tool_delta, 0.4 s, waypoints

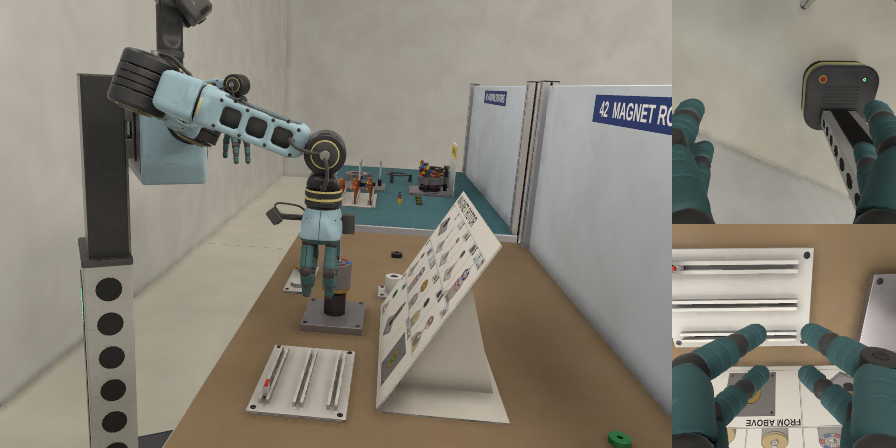R -12 325 923, 0 100 1, 9 -1 100, 24, tips 19 -20 131, 19 20 131, -19 19 131, -19 -20 131. L -303 238 1846, 0 100 0, 42 0 -91, 112, tips 19 66 131, 19 -66 131, -19 -66 131, -19 66 131. Base. Camera 1314, 1 23 97, 100 -5 0

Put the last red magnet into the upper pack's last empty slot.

R536369567501500500501t500500500i500500500m500500500r500500500 L500500500 B500500500
